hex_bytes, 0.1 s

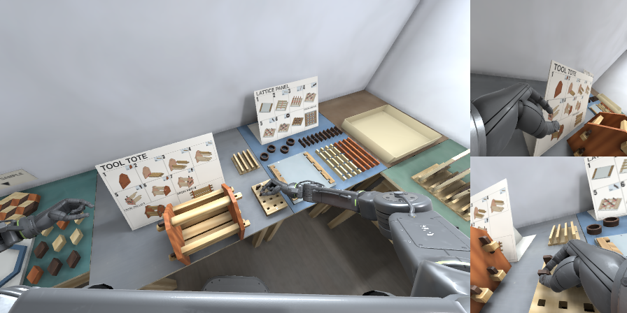R 125 689 355, -81 53 -25, -28 3 96, 0, tips 12 30 104, 14 44 106, 5 37 54, -9 34 49, -17 32 45. L -477 538 211, 94 32 6, 9 -9 -99, 8, tips 12 -25 105, 13 -53 105, 5 -36 62, -8 -33 56, -18 -33 50. Base. Camera 738, 0 78 63, 100 0 0

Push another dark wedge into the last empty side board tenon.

8707E17D480880380EFFF800800800800800800800800800800800800800800800800800800800800800E88800800800800800800800800800800800800800800800800800800
